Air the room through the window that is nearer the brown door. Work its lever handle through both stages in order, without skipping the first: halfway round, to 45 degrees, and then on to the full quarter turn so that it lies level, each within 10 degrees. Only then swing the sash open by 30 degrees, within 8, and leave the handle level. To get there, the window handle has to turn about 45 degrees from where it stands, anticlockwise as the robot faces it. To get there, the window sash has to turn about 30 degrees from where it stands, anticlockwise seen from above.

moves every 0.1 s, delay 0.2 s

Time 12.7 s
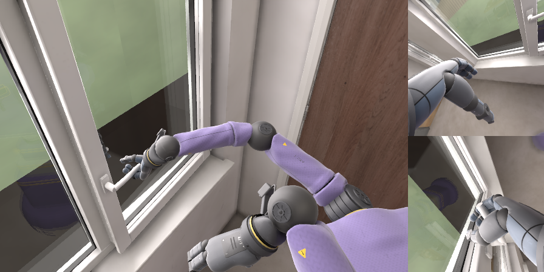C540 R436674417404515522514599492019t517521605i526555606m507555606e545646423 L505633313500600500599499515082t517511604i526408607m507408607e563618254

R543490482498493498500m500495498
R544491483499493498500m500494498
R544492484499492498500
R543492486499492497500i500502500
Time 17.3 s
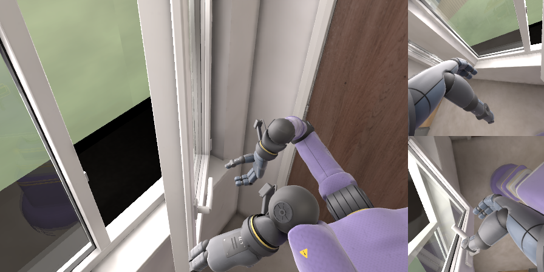C540 R520667402410542489543590499060t517503606i526578606m507578606e584668451 L505633313500600500599500515082t517511604i526408607m507408607e563618255

hold
hold
hold
hold
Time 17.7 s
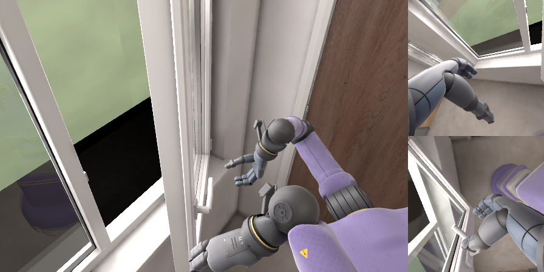C540 R520667402410542489543590499060t517503606i526578606m507578606e584668451 L505633313500600500599500515082t517511604i526408607m507408607e563618255

done
